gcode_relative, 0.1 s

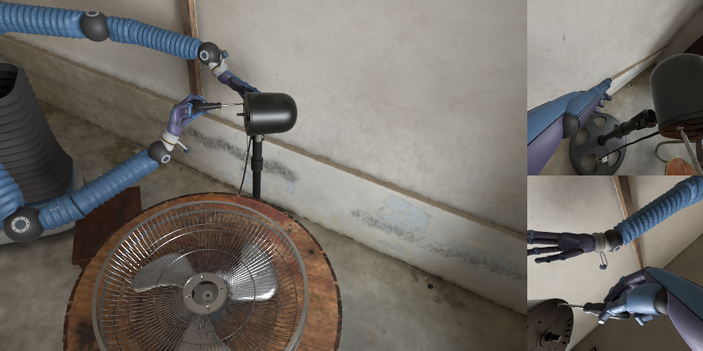R 909 -416 826, 82 -30 49, -3 83 55, 16, tips 15 27 145, 23 56 142, 7 61 143, -9 36 58. L 1046 -358 763, -11 -87 -49, -88 -15 45, 5, tips 62 -120 84, 26 -137 132, -5 -143 138, -21 -132 135. Camera 766 -1476 1616, 23 65 -73, 96 -29 5

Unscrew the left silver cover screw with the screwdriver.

T1 G91 G1 X-0.5 Y1.6 Z1.8 A2.5 B0.0 C-0.8 S1.8
T1 M100 (thumb) -0.6 -1.7 0.1
T2 G91 G1 X0.4 Y0.5 Z-0.1 A0.0 B0.0 C0.0 S5.1
